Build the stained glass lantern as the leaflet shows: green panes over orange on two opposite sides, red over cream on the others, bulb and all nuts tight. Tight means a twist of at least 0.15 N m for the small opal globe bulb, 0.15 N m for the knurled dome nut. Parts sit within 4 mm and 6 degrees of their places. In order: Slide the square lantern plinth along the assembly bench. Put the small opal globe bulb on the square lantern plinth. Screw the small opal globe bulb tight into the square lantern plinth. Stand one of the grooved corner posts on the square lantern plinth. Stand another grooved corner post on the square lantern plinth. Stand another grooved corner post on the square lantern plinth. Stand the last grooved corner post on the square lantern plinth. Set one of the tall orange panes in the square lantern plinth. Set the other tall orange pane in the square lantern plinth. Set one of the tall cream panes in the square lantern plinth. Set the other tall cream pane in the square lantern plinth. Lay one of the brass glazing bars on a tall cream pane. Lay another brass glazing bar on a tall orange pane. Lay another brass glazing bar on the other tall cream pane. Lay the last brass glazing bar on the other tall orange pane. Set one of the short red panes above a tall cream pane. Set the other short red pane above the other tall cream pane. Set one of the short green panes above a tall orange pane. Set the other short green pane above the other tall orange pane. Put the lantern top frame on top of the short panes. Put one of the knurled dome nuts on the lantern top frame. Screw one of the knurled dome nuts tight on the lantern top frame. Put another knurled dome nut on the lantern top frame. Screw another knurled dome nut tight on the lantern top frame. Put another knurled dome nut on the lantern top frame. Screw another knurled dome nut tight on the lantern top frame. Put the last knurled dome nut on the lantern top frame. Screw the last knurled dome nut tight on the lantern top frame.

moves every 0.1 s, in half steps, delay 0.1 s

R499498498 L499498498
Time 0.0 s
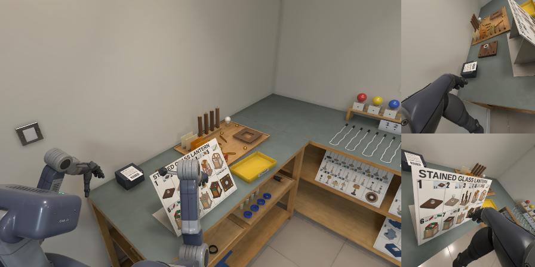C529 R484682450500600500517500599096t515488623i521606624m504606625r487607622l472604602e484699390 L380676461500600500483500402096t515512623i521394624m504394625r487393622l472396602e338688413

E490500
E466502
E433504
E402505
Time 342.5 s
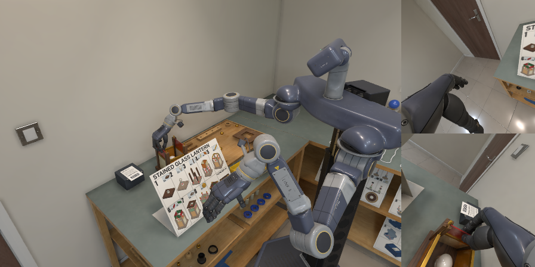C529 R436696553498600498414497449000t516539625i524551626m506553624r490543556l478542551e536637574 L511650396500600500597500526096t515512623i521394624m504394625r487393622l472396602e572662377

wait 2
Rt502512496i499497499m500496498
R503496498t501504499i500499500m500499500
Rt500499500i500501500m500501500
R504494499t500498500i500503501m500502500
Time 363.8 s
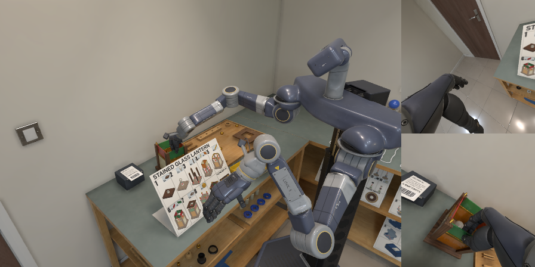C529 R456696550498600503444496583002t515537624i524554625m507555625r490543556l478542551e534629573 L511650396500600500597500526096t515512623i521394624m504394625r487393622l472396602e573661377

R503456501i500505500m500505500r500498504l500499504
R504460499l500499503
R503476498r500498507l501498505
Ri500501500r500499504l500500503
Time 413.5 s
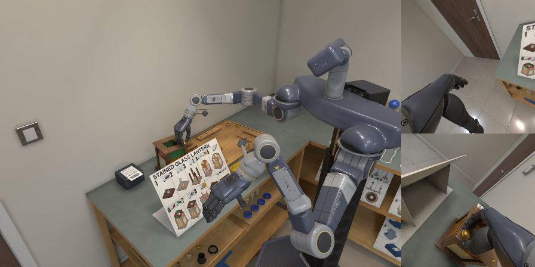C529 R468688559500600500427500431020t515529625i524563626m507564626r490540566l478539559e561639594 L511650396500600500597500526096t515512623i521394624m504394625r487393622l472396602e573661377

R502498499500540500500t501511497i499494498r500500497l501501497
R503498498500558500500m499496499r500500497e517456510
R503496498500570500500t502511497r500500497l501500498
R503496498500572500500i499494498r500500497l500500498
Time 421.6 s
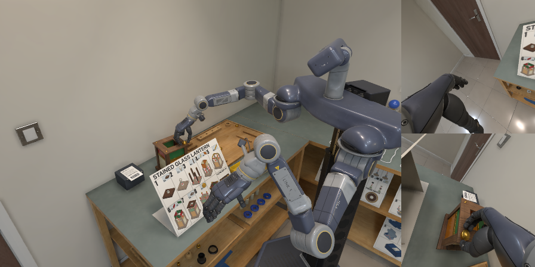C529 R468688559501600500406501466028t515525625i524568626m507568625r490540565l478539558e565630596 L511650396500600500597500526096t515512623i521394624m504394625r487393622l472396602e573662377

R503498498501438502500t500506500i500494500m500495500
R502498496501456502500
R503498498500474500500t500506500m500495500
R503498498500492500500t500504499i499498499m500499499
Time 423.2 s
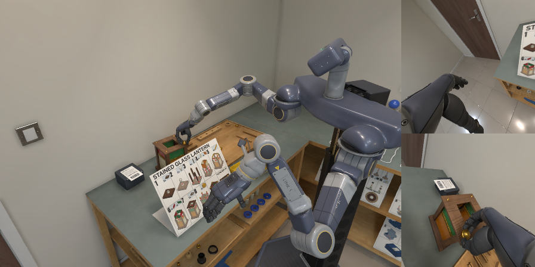C529 R468688560500600500407500537018t514530624i524563626m506563625r490541558l478540553e560622593 L511650396500600500597500526096t515512623i521394624m504394625r487393622l472396602e573661377

R502498499500584500500e430496456
R502498499500592500500
R502498499500596500500e423506439
R503498498499586498500e433498439
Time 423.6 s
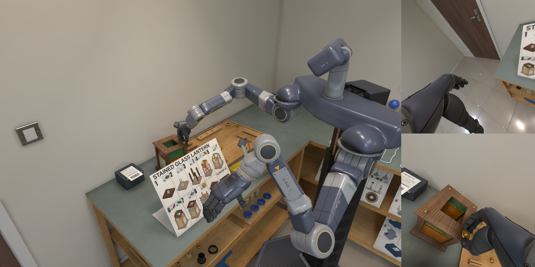C529 R468688560499600500449500586018t515530624i524563626m506563625r490542556l478541551e547622585 L511650396500600500597500526096t515512623i521394624m504394625r487393622l472396602e573661377

R504498499499572498500
R504498499502550499500
R504498499502530499500
R504498499500516500500
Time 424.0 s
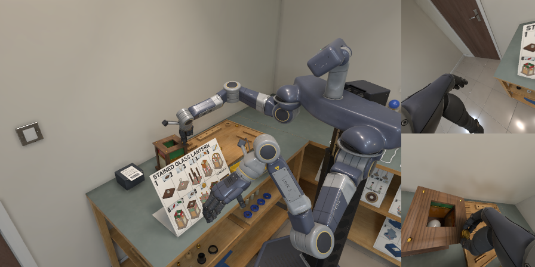C529 R468688560500600500493500600018t515530624i524563626m506563625r490542556l478541551e536623574 L511650396500600500597500526096t515512623i521394624m504394625r487393622l472396602e573661377

hold
R502498499
hold
Rt502510497m500496499r500501500
R503498501500496500500t501504499i499497499m500498499
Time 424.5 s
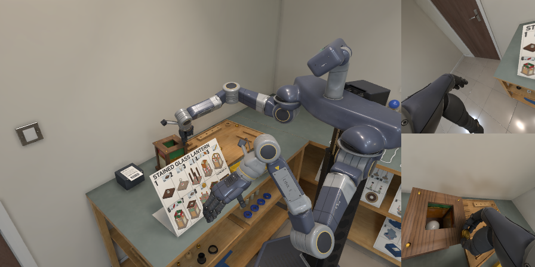C529 R468688560500600500498500600018t515530624i524563626m506563625r490542556l478541551e535624573 L511650396500600500597500526096t515512623i521394624m504394625r487393622l472396602e573661377

R503498501499490498500t500499500i500501500m500501500r500499500e505492504
R503498501500474500500t500498500i500502500m500502500r500499500
R502498499500456500500t500498500i500503500m500503500
R502498499498434501500t500497500i500504500m500504500e539486539
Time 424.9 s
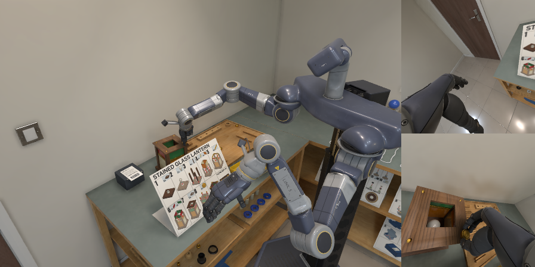C529 R468688560500600500492500600020t515529624i524564626m506564625r490542556l478541551e536622575 L511650396500600500597500526096t515512623i521394624m504394625r487393622l472396602e573661377

R503498501498412501500m500503500
R503498501500400500500i500503500r500499502l500499501e571490558
R503498498500398500500i500501500r500499504l500499503
R503498498498406501500l501497504e571508546
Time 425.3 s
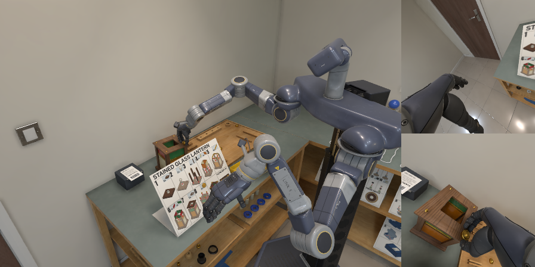C529 R468688560501600500433500574027t515526624i524568626m506568625r490541557l478541551e549620586 L511650396500600500597500526096t515512623i521394624m504394625r487393622l472396602e573661377

R502500499498416501500m501500500r500500506l501499505
R502498499498422501500
R502498499498426501500r500500504l501500503e538524520
R502498499498428501500l500500502
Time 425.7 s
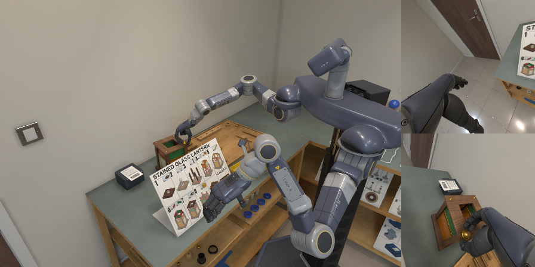C529 R468688559501600500403501523028t515526624i524569626m506568625r490540562l479539556e562623594 L511650396500600500597500526096t515512623i521394624m504394625r487393622l472396602e573661377

R501498502498428501500r500500502l500500502
R501498502499428503500
R503500501501432502500
R503500498500436500500t500503500i500496500m500498500e474536487
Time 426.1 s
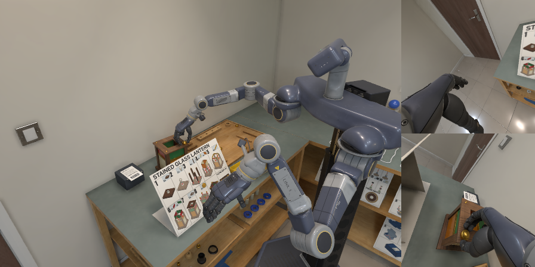C529 R468688560500600500407500463028t515526624i524569626m507568625r490540566l479539559e565632596 L511650396500600500597500526096t515512623i521394624m504394625r487393622l472396602e572662377

R503498498500450500500t500505500i500494500m500495500
R503498498501468502500t500505500i500494500
Rt500501500i500498500m499500500
R502498499500504500500t500504499i499498499m500500499r500500499
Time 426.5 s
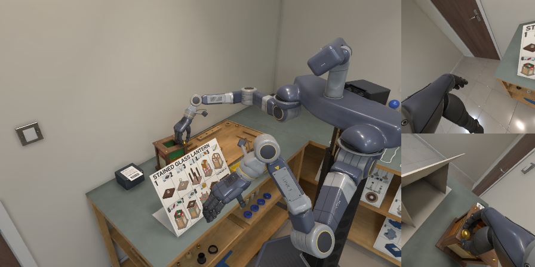C529 R468688560500600500427500432021t515528625i524564626m507564625r490541566l479539559e561638594 L511650396500600500597500526096t515512623i521394624m504394625r487393622l472396602e573661377

R502498499500520500500t501509497i499496498m500498498r500500497l500500498
R502498499502532499500t501510497m500497499l501500497
R502498499502550499500t501506498m500498500r500500497e517462510
R502496499500566500500t501507499m500497500r500500497l501501497
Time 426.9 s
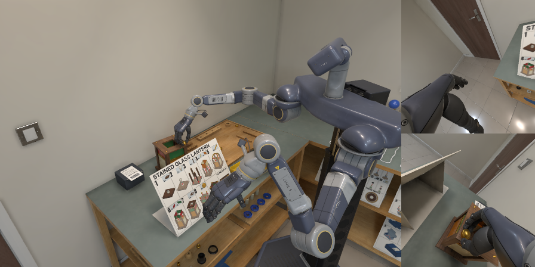C529 R468688559501600500419501441019t514530624i524564625m506564624r490541564l479539557e563637595 L511650396500600500597500526096t515512623i521394624m504394625r487393622l472396602e573661377

R503496498501570502500
R503498498501570502500t502508498i499496499r500500497l500500498
R502498499498570501500t503509497i499495499m500496498r500500497l500500498e482476491
R502498499498570501500t503510497i499494499l500500498
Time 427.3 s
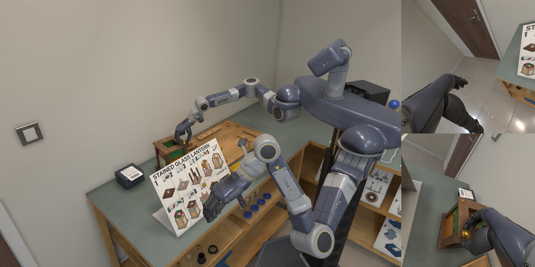C529 R468688560501600501402501482019t514530624i524563625m506564625r490541561l479540555e564625596 L511650396500600500597500526096t515512623i521394624m504394625r487393622l472396602e573661377

R502498499500570500500r499501498l500501498
R502496499500570500500r499501498
R502498499500572500500l500501499
R502498499500580500500e437494461
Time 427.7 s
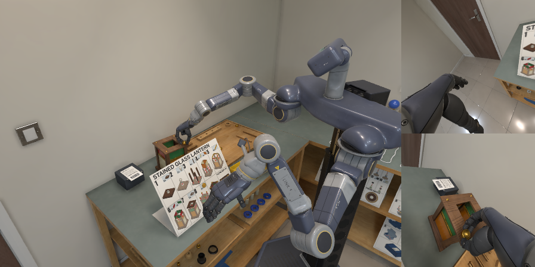C529 R468688560500600500408500540018t515530624i524563625m507564624r490541557l479541552e558623592 L511650396500600500597500526096t515512623i521394624m504394625r487393622l472396602e573661377

R503498501500590500500r500501499l500501499
R502498499500596500500e422500440
R503498498501590497500e426496435
R503498498501576497500
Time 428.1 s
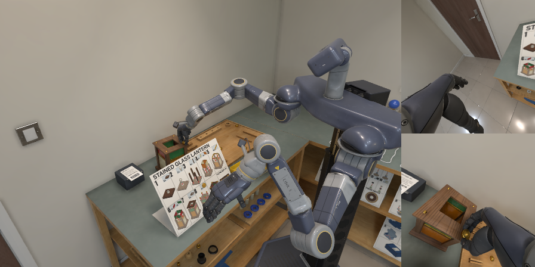C529 R468688560499600499452500587018t515530624i524563625m507564624r490542556l478542551e544622583 L511650396500600500597500526096t515512623i521394624m504394625r487393622l472396602e573661377

R504496499500556500500
R504498499500536500500t502508498i499496499r500501499e476504473
R504498499499520498500t502507499i499497499m499497499
Rr500501500
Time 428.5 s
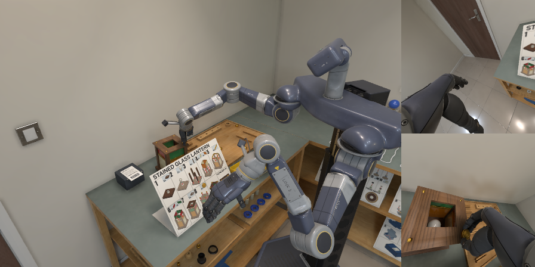C529 R468688560500600500494500600018t515530624i524563626m507564624r490542556l478542551e536623574 L511650396500600500597500526096t515512623i521394624m504394625r487393622l472396602e573661377

hold
hold
R503498501501494502500t501504499i500498499m500499499
R503498501501486502500t500501500i500499500m500499500
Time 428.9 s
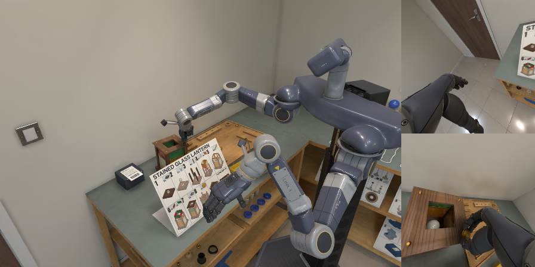C529 R468688559500600499497501600019t515530624i524564626m506564625r490543556l478542551e535623573 L511650396500600500597500526096t515512623i521394624m504394625r487393622l472396602e573661377

R503498501500470500500t500498500i500501500m500501500
R502498499500450500500t500497500i500503500m500503500
R502498499500426500500t500497500i500503500m500504500e548484545
R503498501500406500500i500503500
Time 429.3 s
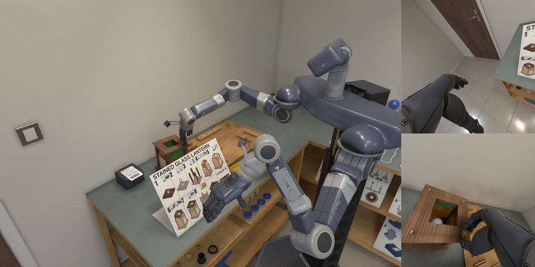C529 R468688560500600500480500598021t515528625i524565626m506565625r490543556l478542551e539622578 L511650396500600500597500526096t515512623i521394624m504394625r487393622l472396602e573661377

R503498501500400500500t500498500i500502500m500501500r500498504l500498504e573492556
R503498498498400501500r500499504l500499503
R503498498498408501500r500499503l501497504e565510540
R502498499498418501500m501500501r500498504l501499504
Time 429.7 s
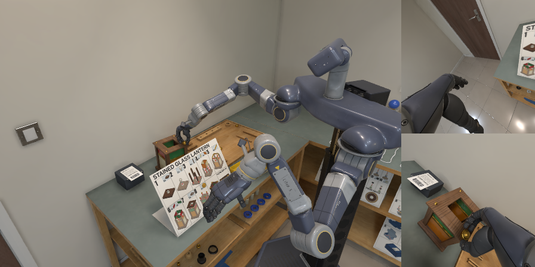C529 R468688560501600500416500554027t515526625i524568626m506568625r490541559l478540554e554620590 L511650396500600500597500526096t515512623i521394624m504394625r487393622l472396602e573661377

R502498499498424501500r500498504l501499504e542516522
R502498499498426501500
R502498499498428501500r500500502l500500502
R501498502498430501500r500500502
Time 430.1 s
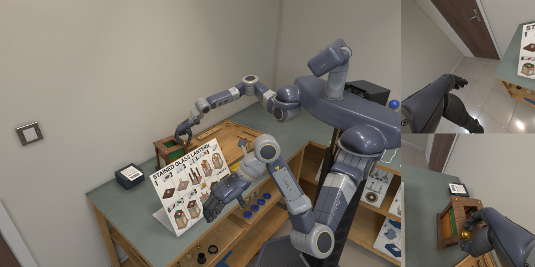C529 R468688559501600500400501497028t515525625i524568626m507568626r490540563l479539558e564624595 L511650396500600500597500526096t515512623i521394624m504394625r487393622l472396602e573662377

R503498501500430500500l500500501
R502500499501432502500
R501500497501438502500t500506500i500494500m500494500e474532487
R503498498500456500500
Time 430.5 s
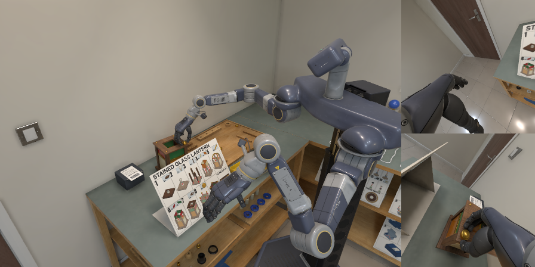C529 R468688560500600500415500448028t515525625i524568626m507568626r490540565l479539559e564636595 L511650396500600500597500526096t515512623i521394624m504394625r487393622l472396602e572662377

R503496498500474500500
R503498498500492500500t500504499i500499499m500499499
R503498501500508500500t501508498i499497499m499497498r500501498l500501498
R503498501501524502500t501511497i499496499m499496498r500500497l501500497
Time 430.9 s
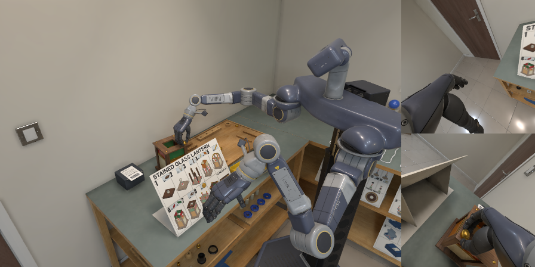C529 R468688559500600500428500430020t515529625i524564626m507563626r490540565l479539559e560638594 L511650396500600500597500526096t515512623i521394624m504394625r487393622l472396602e573662377

R502498499501536502500i499495499r500500497l501501497
R503498498500552500500t501511497i499494498m500494498r500500497l501501498e520464511
R502498499500566500500i499494498r500500497l501500498
R502498499500570500500l500500498
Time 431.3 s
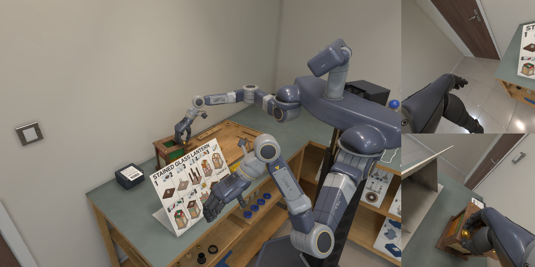C529 R468688560500600500415500447018t515530624i524564625m506563625r490540562l479540556e564634596 L511650396500600500597500526096t515512623i521394624m504394625r487393622l472396602e572662377

R502496499500568500500t502511497r500500497l500500498
R503496498500564500500
R503498498500562500500r500501498l500501498
R502498499500560500500e469470483
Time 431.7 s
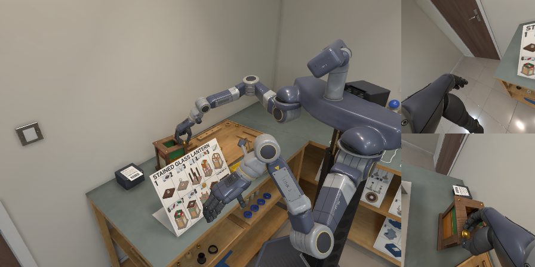C529 R468688560500600500400500501018t514530624i524563625m506563625r490540559l479540554e564622595 L511650396500600500597500526096t515512623i521394624m504394625r487393622l472396602e572662376

R502496499500560500500
R502498499500562500500r499501499l500501499
R502498499500564500500e453492471
R502498499500572500500
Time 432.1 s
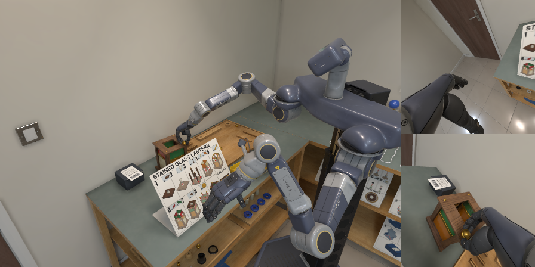C529 R468688560501600500411500545018t514530624i524563625m506563625r490541557l478541552e556618591 L511650396500600500597500526096t515512623i521394624m504394625r487393622l472396602e573661377

R502498499500580500500r500501499l500500499e436496454
R502498499500584500500
R503496498500582500500
R503498498500572500500
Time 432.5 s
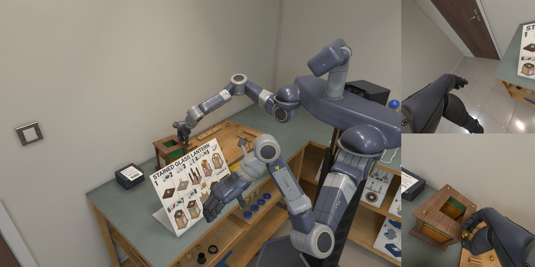C529 R468688560500600500451500587018t514530624i524563625m506563625r490542556l478542551e544617581 L511650396500600500597500526096t515512623i521394624m504394625r487393622l472396602e573661377

R504498499502560499500e458512456
R504498499502540499500
R502498499500522500500
R502498499500510500500
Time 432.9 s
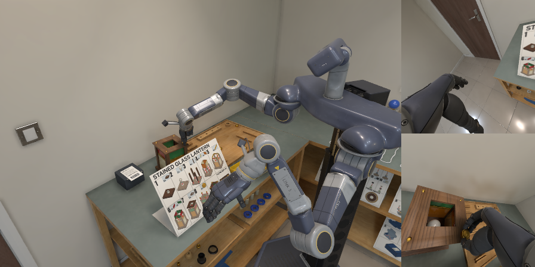C529 R468688560500600501493499600018t514530624i524563625m506563625r490542556l478542551e535620573 L511650396500600500597500526096t515512623i521394624m504394625r487393622l472396602e573661377

R503498501500504500500
hold
hold
R503498498500494500500t502508498i499496499m500496499r500501500
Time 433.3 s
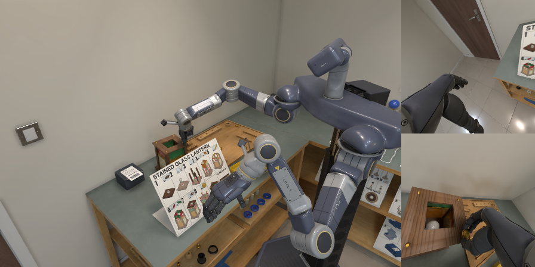C529 R468688560500600500498500600018t514530624i524563625m506563625r490542556l478542551e535621572 L511650396500600500597500526096t515512623i521394624m504394625r487393622l472396602e573661377

R503498498500486500500t501502500i500499500m500499500r500501500
R503496501500470500500t500499500i500501500m500501500r500499500
R503498501500450500500t499498500i500502500m500502500r500499500e527488528
R502498499500424500500t499497500i500503500m500504500
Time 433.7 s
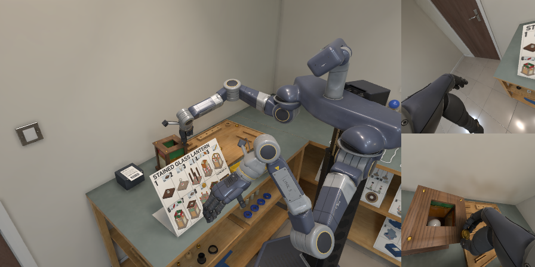C529 R468688560500600500486500599020t515529625i524564625m506563626r490543556l478542551e537620574 L511650396500600500597500526096t515512623i521394624m504394625r487393622l472396602e573661377

R503498501498404501500t499497500i500503500e566484557
R503498501498398501500
R504498499500402500500t500499500m500502500r500498502l500499501e571500550
R503498498500410500500t501500500i500501500r500499506l501498505
